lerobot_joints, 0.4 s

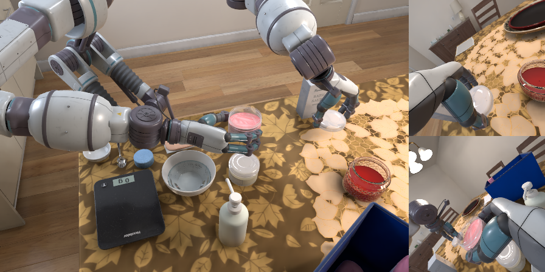R joints -63 100 85 113 -7 -5 172, 788 -316 185, 40 88 -26, 91 -41 1, 77, tips 21 8 153, 29 105 155, 5 105 155. L joints 129 -6 -96 42 60 -96 100, 978 -91 122, 0 1 -100, -59 -81 -1, 84, tips 22 -5 153, 30 -110 154, 6 -110 154. Torso joints 287. Camera 1009 -897 768, -36 61 -71, 87 49 -1
{"right_j1.pos": -62.8, "right_j2.pos": 99.8, "right_j3.pos": 85.3, "right_j4.pos": 112.9, "right_j5.pos": -6.9, "right_j6.pos": -5.4, "right_j7.pos": 171.7, "right_grip.pos": 64, "right_thumb_x.pos": 21.5, "right_thumb_y.pos": 7.6, "right_thumb_z.pos": 153.1, "right_index_x.pos": 28.8, "right_index_y.pos": 104.7, "right_index_z.pos": 154.7, "right_middle_x.pos": 5.3, "right_middle_y.pos": 104.9, "right_middle_z.pos": 154.5, "left_j1.pos": 128.8, "left_j2.pos": -5.6, "left_j3.pos": -96.0, "left_j4.pos": 42.4, "left_j5.pos": 60.1, "left_j6.pos": -95.6, "left_j7.pos": 100.3, "left_grip.pos": 71, "left_thumb_x.pos": 21.8, "left_thumb_y.pos": -5.0, "left_thumb_z.pos": 152.9, "left_index_x.pos": 30.0, "left_index_y.pos": -109.6, "left_index_z.pos": 154.2, "left_middle_x.pos": 6.1, "left_middle_y.pos": -109.5, "left_middle_z.pos": 154.3, "t1.pos": 287.1}

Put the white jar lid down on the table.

{"right_j1.pos": -52.8, "right_j2.pos": 91.3, "right_j3.pos": 74.5, "right_j4.pos": 106.8, "right_j5.pos": -0.1, "right_j6.pos": 19.8, "right_j7.pos": 161.6, "right_grip.pos": 52, "right_thumb_x.pos": 25.0, "right_thumb_y.pos": 49.7, "right_thumb_z.pos": 147.0, "right_index_x.pos": 29.0, "right_index_y.pos": 78.5, "right_index_z.pos": 151.4, "right_middle_x.pos": 6.1, "right_middle_y.pos": 89.1, "right_middle_z.pos": 151.6, "left_j1.pos": 123.9, "left_j2.pos": -5.6, "left_j3.pos": -95.6, "left_j4.pos": 41.3, "left_j5.pos": 56.1, "left_j6.pos": -92.5, "left_j7.pos": 101.5, "left_grip.pos": 58, "left_thumb_x.pos": 21.8, "left_thumb_y.pos": -8.0, "left_thumb_z.pos": 153.0, "left_index_x.pos": 29.4, "left_index_y.pos": -107.0, "left_index_z.pos": 154.3, "left_middle_x.pos": 5.6, "left_middle_y.pos": -109.0, "left_middle_z.pos": 154.3, "t1.pos": 286.7}
